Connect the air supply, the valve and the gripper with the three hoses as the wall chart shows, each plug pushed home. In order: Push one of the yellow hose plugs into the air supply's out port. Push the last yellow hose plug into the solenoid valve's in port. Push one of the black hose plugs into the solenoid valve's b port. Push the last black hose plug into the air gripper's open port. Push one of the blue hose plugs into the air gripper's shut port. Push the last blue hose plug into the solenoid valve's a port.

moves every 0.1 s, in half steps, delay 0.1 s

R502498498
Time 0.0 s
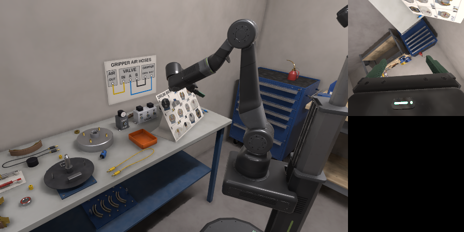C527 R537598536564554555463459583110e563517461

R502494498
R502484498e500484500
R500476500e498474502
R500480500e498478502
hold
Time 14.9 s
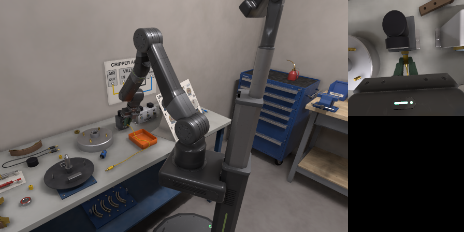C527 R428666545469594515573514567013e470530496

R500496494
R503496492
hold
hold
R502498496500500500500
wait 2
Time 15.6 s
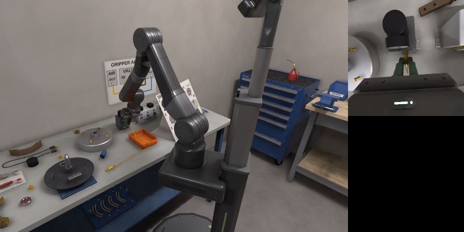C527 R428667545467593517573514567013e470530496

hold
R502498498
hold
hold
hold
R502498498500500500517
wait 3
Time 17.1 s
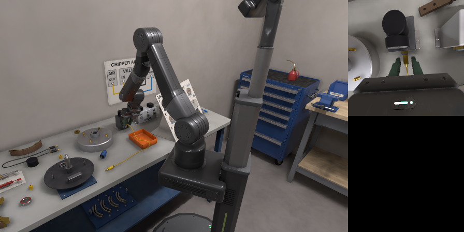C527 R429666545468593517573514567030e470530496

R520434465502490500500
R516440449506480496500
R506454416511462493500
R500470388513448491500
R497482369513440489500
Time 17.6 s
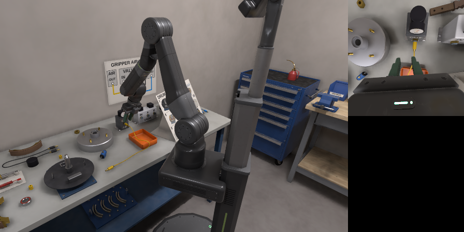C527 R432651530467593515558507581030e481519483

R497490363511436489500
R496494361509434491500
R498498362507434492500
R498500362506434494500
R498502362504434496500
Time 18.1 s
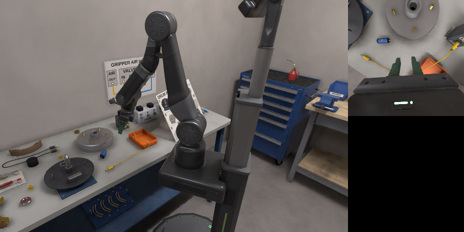C527 R431649493469595505501495600030e486514465

R498510362502432496500
R497522365498432496500
R500538382494438494500
R501546404494446494500
R501542434494458494500
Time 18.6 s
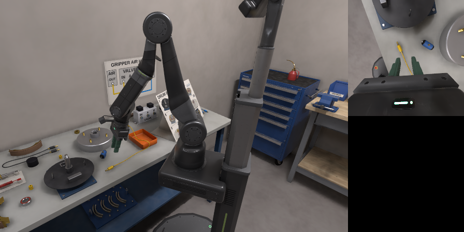C527 R431656459476596489444495583030e483514452

R499532458494472496500
R499518480494486498500
hold
hold
hold
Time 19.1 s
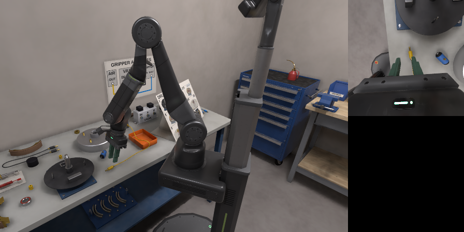C527 R431661451481596482430499572030e474518450

hold
hold
hold
R502500504
hold
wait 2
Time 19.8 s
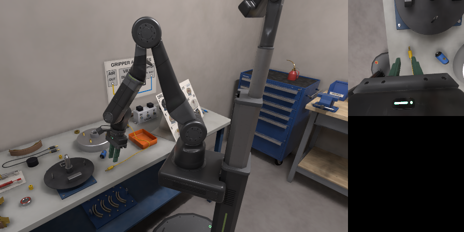C527 R431661451481596482430500572030e474518450

R496512506500496500500
R489528509500492500500
R485540511500490498500
R485544511500488498500
R489542507500492500500
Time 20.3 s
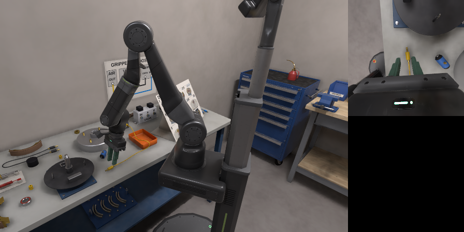C527 R428668453483597481426500567030e467522451

R494536500
R496526496
R498518496
R500508498
R502500500500498500500
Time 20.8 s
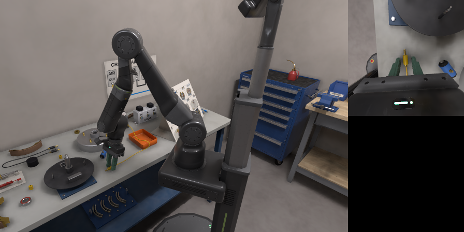C527 R426676453483597480424500565030e457528452

R502498500
hold
hold
R502498500500500500470
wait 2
R502500500
hold
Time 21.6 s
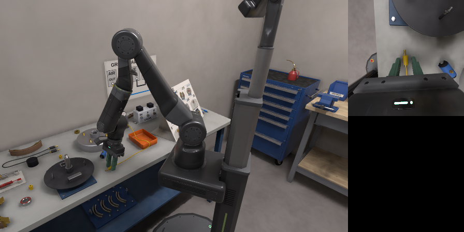C527 R426676453483597480424500565021e457529452

hold
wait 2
R504474504
R505448510502504500500
R510430533506516504500
R512424559510530507500
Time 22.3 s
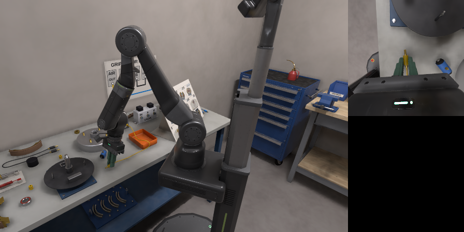C527 R427671454483597481425500566012e462525452

R514426591510546507500
R516434611510558507500
R519450624510562507500
R521464628508562505500
R521478632504560502500
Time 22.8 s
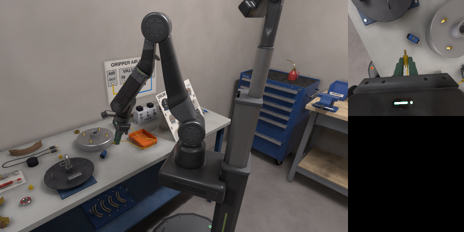C527 R430653479473596498459490591012e484514459

R523488636502560502500
R525496636502562504500
R525498636502560504500
R527500634502560502500
R527504634502562500500
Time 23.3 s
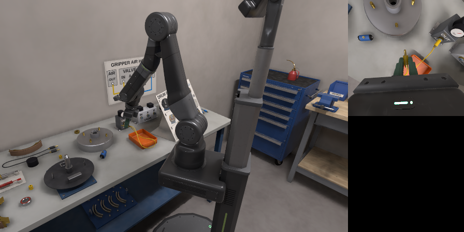C527 R436649514474595514514489598012e486515471

R525510634502562500500
R529518630500560498500
R546528619498554498500
R563536603496544500500
R563546577496528502500
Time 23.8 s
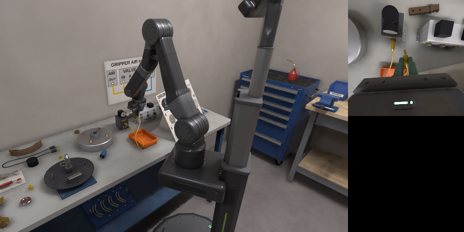C527 R445653549485596525563490577012e481521489

R555554550496514502500
R536550529498506502500
R521538515
R510520505
R504506500
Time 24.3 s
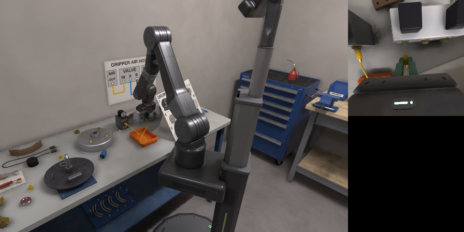C527 R457666562487596523574494567012e480529504

hold
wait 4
R500498496
R500498494
hold
hold
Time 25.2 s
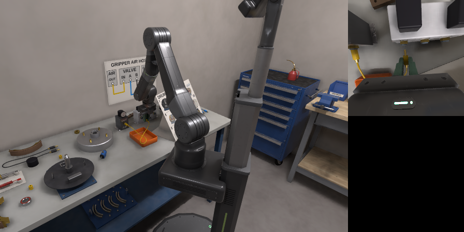C527 R457667562487596523574493567012e479530505

hold
hold
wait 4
R496498504
R489498509
R487498511
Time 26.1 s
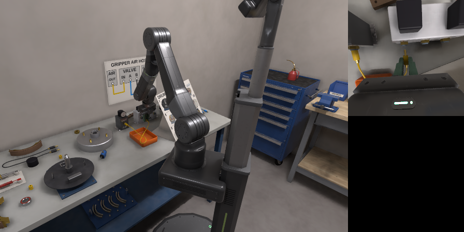C527 R456667563487596523574493567012e479530505

R487498511502500500500
R489498511
R489498511
R485496513
R485496515
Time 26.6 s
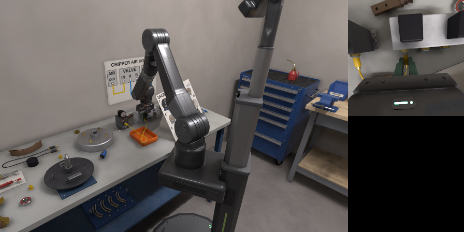C527 R453667566488597523574493567012e478532506

R483498517
R483498519
R487496513
hold
hold
R496498504
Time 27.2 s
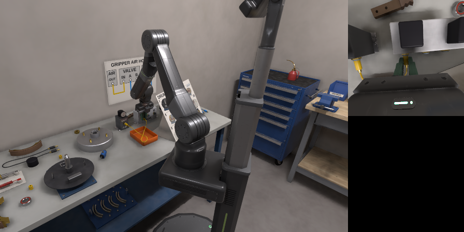C527 R452667567489597522574493567012e477533507

R502498496
R502498494
hold
hold
R502496496500500500518
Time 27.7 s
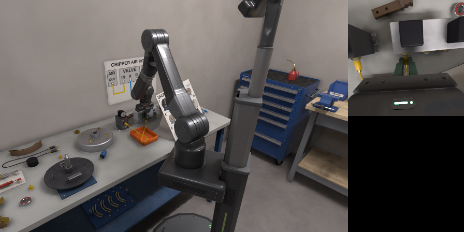C527 R452667567488596524574493567012e477532507

hold
hold
hold
hold
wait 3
R505476490
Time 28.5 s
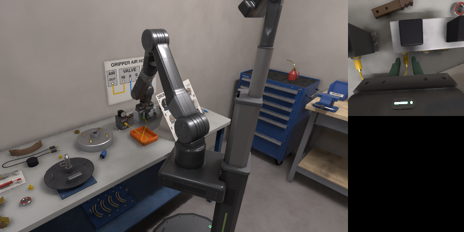C527 R452666567488596524574493567030e477532506

R505452484
R498442476502498500500
R482448469502494500500
R453458453504486502500
R426468439506478502500
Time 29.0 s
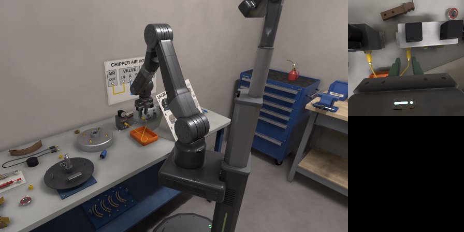C527 R451656562487596525572492569030e482525498

R409476428506472502500
R401484421506468504500
R400486417506464506500
R400486417506462504500
R397488419506460504500
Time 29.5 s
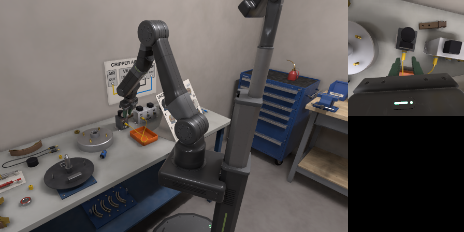C527 R427650543477594525552490585030e476522485

R397492421504458502500
R395494423504460500500
R393496424504460500500
R393498426504460498500
R395500427504462496500
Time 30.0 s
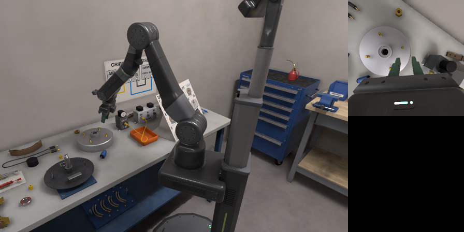C527 R398648522468593519518486597030e467524475

R397500427504462494500
R397500429503462492500
R399502431501464488500
R402506433501466484500
R412512436501468482500
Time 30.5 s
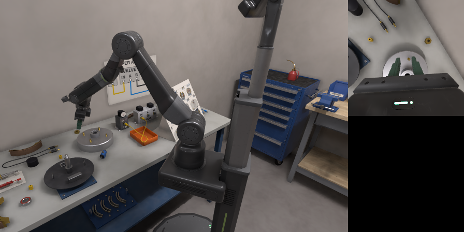C527 R370649503470595511481483597030e452533467

R422518442499470480500
R433522451500474478500
R443524460500478478500
R452526467500482478500
R458526469500484478500
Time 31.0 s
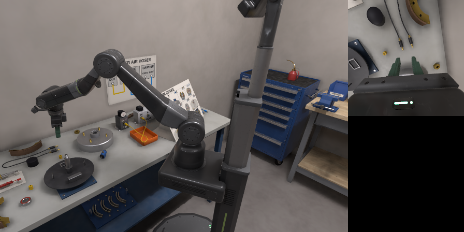C527 R349654488488599506454489588030e434551461

R468526476499486482500
R477524482499488486500
R485518487499492490500
R491512491499494492500
hold
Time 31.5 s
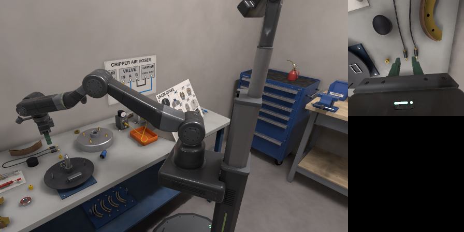C527 R340661482504600504442498582030e423570459

R502500500
hold
hold
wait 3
R502498504
hold
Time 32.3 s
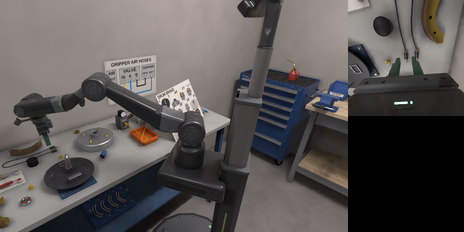C527 R339662481505600504441500581030e422573458

hold
hold
R508512503500498500500
R512528505500496500500
R514540507500496500500
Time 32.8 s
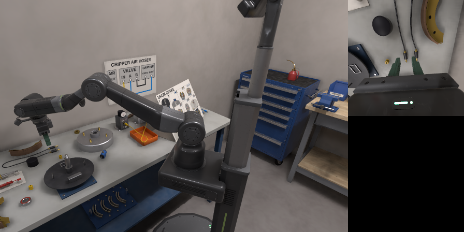C527 R340663482505600504441500581030e422573459

R514544507500494500500
R512542505
R508536503
R504526502
R504518502
